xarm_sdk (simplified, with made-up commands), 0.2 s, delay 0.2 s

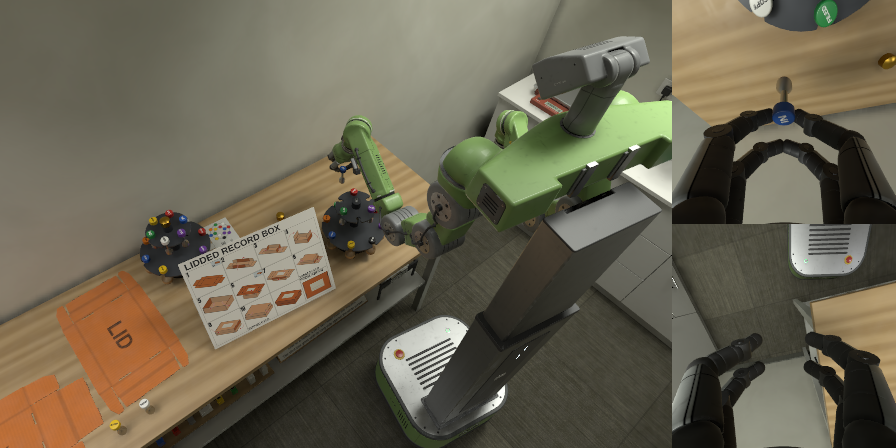R 373 -265 148, 0 0 -100, 0 100 0, 46, tips 18 -31 146, 18 31 147, -18 31 147, -18 -31 147. L 611 211 200, 41 -4 -91, 9 100 0, 16, tips 19 15 145, 18 -17 146, -18 -5 141, -18 5 141. Base. Camera -383 772 1324, 54 -30 -79, -44 -90 4
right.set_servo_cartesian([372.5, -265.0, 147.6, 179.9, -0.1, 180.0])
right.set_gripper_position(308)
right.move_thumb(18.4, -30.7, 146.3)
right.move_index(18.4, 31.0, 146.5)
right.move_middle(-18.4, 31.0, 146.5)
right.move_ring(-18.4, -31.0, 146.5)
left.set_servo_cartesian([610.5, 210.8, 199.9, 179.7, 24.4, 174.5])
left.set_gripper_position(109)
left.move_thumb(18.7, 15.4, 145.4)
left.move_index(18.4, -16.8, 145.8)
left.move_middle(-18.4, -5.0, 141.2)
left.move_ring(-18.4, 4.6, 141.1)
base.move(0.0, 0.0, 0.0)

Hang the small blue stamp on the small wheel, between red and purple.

right.set_servo_cartesian([372.8, -265.0, 147.5, 180.0, -0.1, 180.0])
right.set_gripper_position(311)
right.move_thumb(18.4, -30.9, 146.3)
right.move_index(18.4, 31.4, 146.6)
right.move_middle(-18.4, 31.4, 146.6)
right.move_ring(-18.4, -31.4, 146.6)
left.set_servo_cartesian([511.3, 167.4, 221.2, 179.9, 23.8, 155.3])
left.set_gripper_position(8)
left.move_thumb(18.7, -14.0, 129.6)
left.move_index(18.4, 24.4, 120.3)
left.move_middle(-18.4, 21.8, 123.9)
left.move_ring(-18.4, -21.5, 123.7)
